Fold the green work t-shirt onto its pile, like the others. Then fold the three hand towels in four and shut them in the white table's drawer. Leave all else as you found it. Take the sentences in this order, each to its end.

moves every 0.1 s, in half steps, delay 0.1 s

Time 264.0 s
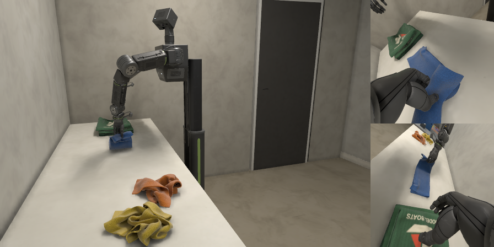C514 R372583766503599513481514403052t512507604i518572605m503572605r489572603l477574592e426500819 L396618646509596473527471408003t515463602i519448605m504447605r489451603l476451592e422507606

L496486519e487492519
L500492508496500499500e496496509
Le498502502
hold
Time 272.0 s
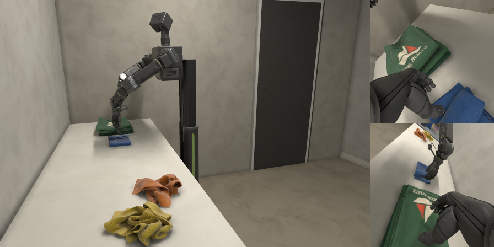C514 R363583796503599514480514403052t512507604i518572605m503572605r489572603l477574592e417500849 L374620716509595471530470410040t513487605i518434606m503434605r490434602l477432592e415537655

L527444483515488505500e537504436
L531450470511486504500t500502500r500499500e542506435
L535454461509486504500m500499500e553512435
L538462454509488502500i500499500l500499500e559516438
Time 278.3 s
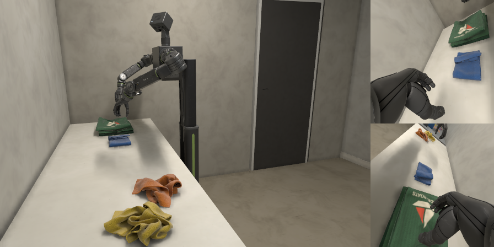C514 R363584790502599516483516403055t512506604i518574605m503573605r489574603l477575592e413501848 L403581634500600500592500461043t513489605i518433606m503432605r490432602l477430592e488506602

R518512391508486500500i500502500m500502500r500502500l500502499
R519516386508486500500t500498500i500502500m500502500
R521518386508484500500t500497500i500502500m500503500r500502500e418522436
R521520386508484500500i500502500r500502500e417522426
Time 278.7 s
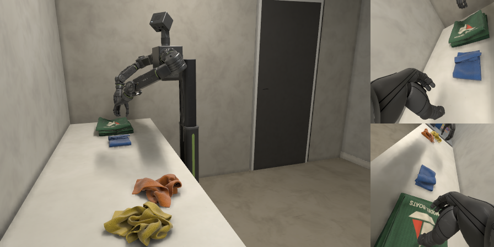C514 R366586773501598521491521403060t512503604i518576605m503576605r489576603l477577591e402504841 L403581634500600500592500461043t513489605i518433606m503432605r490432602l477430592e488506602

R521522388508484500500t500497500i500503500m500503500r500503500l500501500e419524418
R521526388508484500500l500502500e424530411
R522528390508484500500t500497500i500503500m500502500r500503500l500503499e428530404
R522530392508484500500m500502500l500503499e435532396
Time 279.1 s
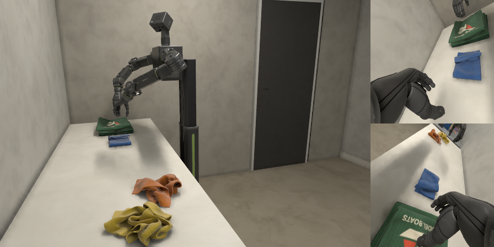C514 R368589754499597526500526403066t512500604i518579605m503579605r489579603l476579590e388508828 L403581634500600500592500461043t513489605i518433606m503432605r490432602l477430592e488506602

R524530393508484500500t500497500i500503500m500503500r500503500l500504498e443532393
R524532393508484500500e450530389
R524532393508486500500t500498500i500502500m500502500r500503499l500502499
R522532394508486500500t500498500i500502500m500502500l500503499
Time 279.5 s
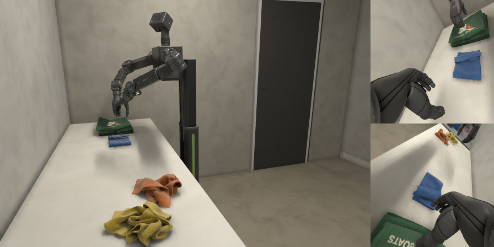C514 R372595736497595531509531405073t512497604i518582605m503582605r489582603l477581589e378514810 L403581634500600500592500461043t513489605i518433606m503432605r490432602l477430592e488506602

R525536389509486502500
R527540385509486502500t500498500m500502500r500502500l500503499
R529544378511488504500
R532548380511488504500i500501500l500501499
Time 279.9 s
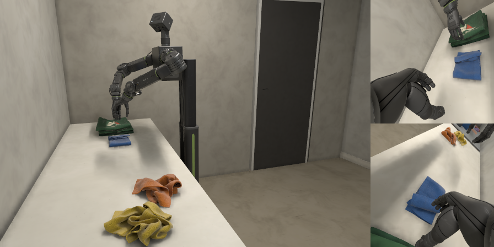C514 R375601717494593536516537409077t512494604i518584605m503584605r489584602l477584588e373520789 L403581634500600500592500461043t513489605i518433606m503432605r490432602l477430592e488506602

R529554388511488504500m501501500e524540359
R526562403509488504500t501499500i500501500r501501500e534540371
R519568429509488504500m500501500l499503499
R514572457507490503500m500501500
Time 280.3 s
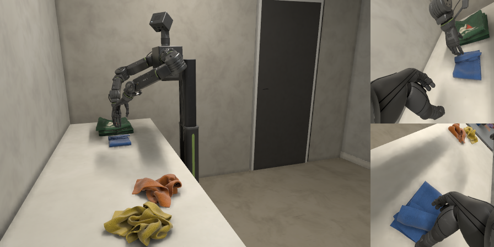C514 R379610698490590543522544413079t512493604i518585605m504585605r489586602l477582589e376527766 L403581634500600500592500461043t513489605i518433606m503432605r490432602l477430592e488506602

R508574480
R503574495500496502500
R500566502
R501552504
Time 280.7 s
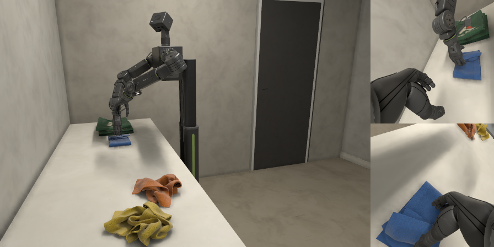C514 R381621692487588545525547415080t513493604i518585605m503586605r490586602l476585587e383534755 L403581634500600500592500461043t513489605i518433606m503432605r490432602l477430592e488506602

R500532502
hold
hold
hold
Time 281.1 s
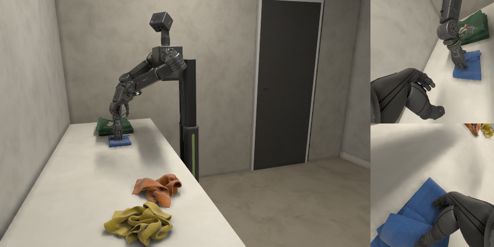C514 R381629692487588545525547415080t513493604i518585605m503586605r490586602l476585587e386539753 L403581634500600500592500461043t513489605i518433606m503432605r490432602l477430592e488506602

R503498504
hold
hold
R499502506
R498504513
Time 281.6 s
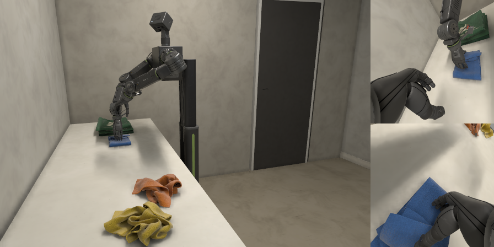C514 R381629692486588545525547415080t513493604i518585605m503586605r490586602l476585587e386539753 L403581634500600500592500461043t513489605i518433606m503432605r490432602l477430592e488506602

R498508519
R495508525
R492506534
R491504538
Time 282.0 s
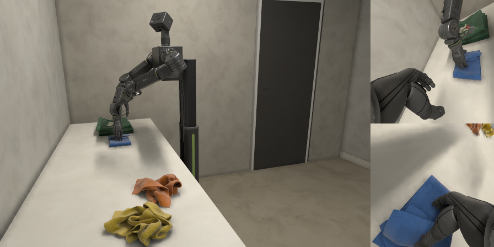C514 R380631695486588545525547415080t513493604i518585605m503586605r490586602l476585587e386539755 L403581634500600500592500461043t513489605i518433606m503432605r490432602l477430592e488506602

R490502545
R488500545e484490532
R487496547
R486490545
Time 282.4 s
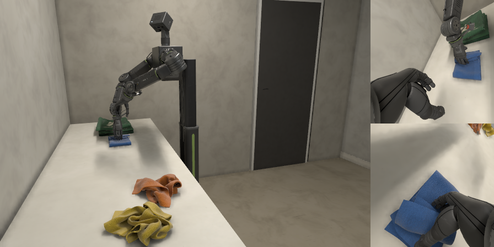C514 R378631701486588545525547415081t513493604i518586605m503586605r490586602l476585587e384539761 L403581634500600500592500461043t513489605i518433606m503432605r490432602l477430592e488506602

R488484545
R488480545
R488476543
R490474543
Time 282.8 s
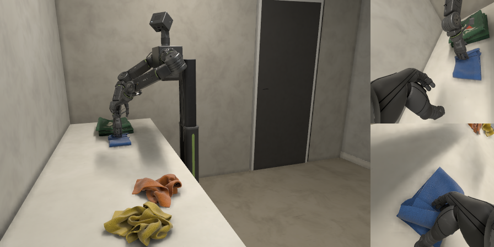C514 R376629708486588545525547415081t513493604i518586605m503586605r490586602l476585587e380536767 L403581634500600500592500461043t513489605i518433606m503432605r490432602l477430592e488506602

R490478543
R488484545
R487492547
R487496549
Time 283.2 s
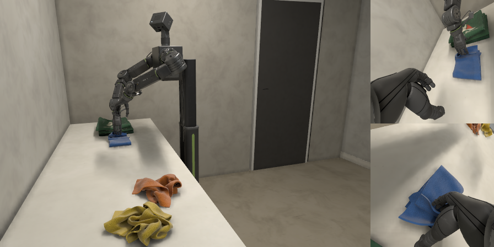C514 R374625716486588545525547415081t513493604i518586605m503586605r490586602l476585587e378533775 L403581634500600500592500461043t513489605i518433606m503432605r490432602l477430592e488506602

R490494543
R491488536
R494474530e488476525
R494460523t500501500m500499500r500499500
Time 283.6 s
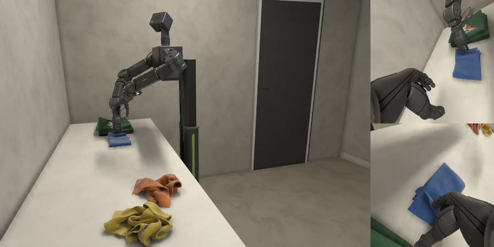C514 R372624722486588545525547415081t513493604i518585605m503586605r490586602l476585587e377531781 L403581634500600500592500461043t513489605i518433606m503432605r490432602l477430592e488506602

R497452517500502498500
R500450512498504498500t500501500i500499500m499500500r500498500l500499500
R503452507493508497500t500501500m500499500l500499501
R505452507489510498500t500502500i500498500m500498500r500498500
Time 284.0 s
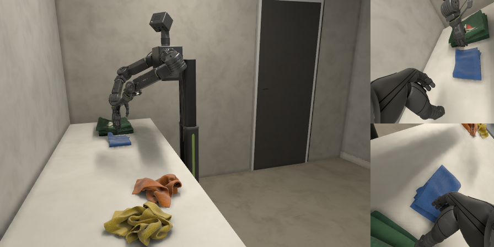C514 R371617725487589544525546415079t513494604i518585605m503585605r490585602l476584588e375526785 L403581634500600500592500461043t513489605i518433606m503432605r490432602l477430592e488506602

R509454504487510496500t500507501i500497501l500499501
R511454506487510496500t499502500i500498500m500498500r500498500l500501499
R513454506487510496500t500506501i500497500l500498501
R515454505487510496500t500511501i499494501m500497500r499498500
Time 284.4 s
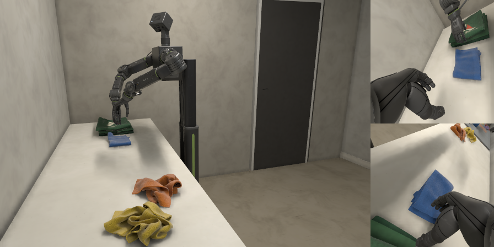C514 R373609725491592538520539410072t513498605i518582606m503583605r490583602l476584588e375523792 L403581634500600500592500461043t513489605i518433606m503432605r490432602l477430592e488506602

R517460505487510496500t500501500i499500500m500499500
R517466505489508498500t500505500i500498500m500497500
R513474506491508498500t500493499i500502499m500499500
R511480502
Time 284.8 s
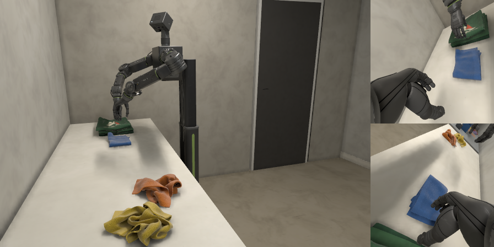C514 R375603725494594532516533407063t513504605i517579606m503581605r489582602l476581589e375520798 L403581634500600500592500461043t513489605i518433606m503432605r490432602l477430592e488506602

R507488503
hold
hold
R502498502
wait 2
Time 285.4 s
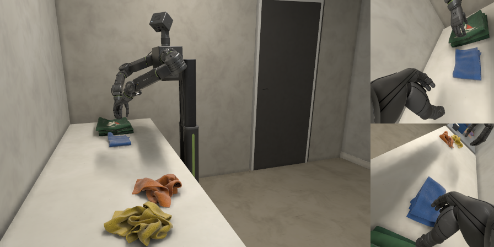C514 R376601725496595531514531406070t513498605i517581605m503580605r489582602l476581589e376520800 L403581634500600500592500461043t513489605i518433606m503432605r490432602l477430592e488506602

hold
hold
R501500504
hold
hold
R503500504
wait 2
B500501500
B500504500
B499509500
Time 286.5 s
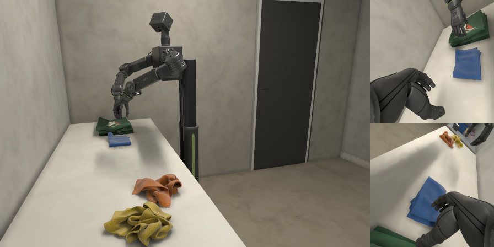C514 R376601725496595531514531406070t513498605i517581605m503580605r489582602l476581589e376520800 L403581634500600500592500461043t513489605i518433606m503432605r490432602l477430592e488506602

B499514500
B498519500
B498524500
L504500497 B497528499
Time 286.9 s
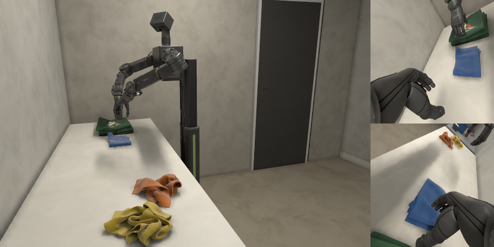C514 R378601721496595531514531406070t513498605i517581605m503580605r489582602l476581589e378520795 L405581630500600500592500461043t513489605i518433606m503432605r490432602l477430592e490506597

B497532499
B497537499
B497541500
B496544500
